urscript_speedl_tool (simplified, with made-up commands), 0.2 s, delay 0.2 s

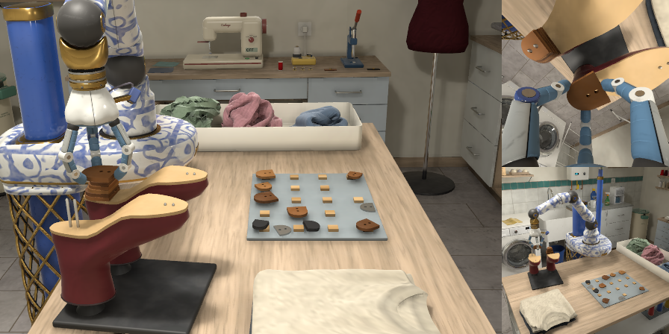R -271 363 949, -1 100 2, 33 2 -95, 53, tips 0 -34 146, 31 17 146, -30 18 146. Base. Camera 637, -1 36 93, 100 2 0

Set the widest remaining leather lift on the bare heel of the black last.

speedl(in_tool([-0.157, 0.051, 0.028, 0.00, 0.00, 0.00]), a=5)
rq_move(187)
set_thumb([0.000, 0.000, 0.000])
set_index([0.000, 0.000, 0.000])
set_middle([0.000, 0.000, 0.000])
set_base([0.000, 0.000, 0.00])
